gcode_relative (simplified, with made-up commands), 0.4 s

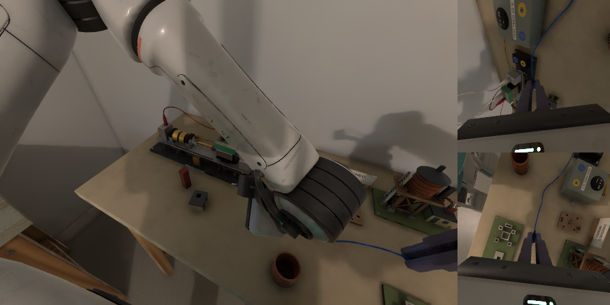R 365 -238 65, 4 23 -97, 100 7 6, 10. L 409 86 73, 54 39 -75, -77 -13 -62, 10. Base. Camera 149 29 411, 70 26 -66, 35 -94 0

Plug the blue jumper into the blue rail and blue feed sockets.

T1 G91 G1 X4.1 Y25.1 Z9.8 A10.6 B-2.5 C3.0 S0.0
T2 G91 G1 X4.4 Y-3.0 Z11.2 A-7.5 B-14.7 C3.3 S0.0
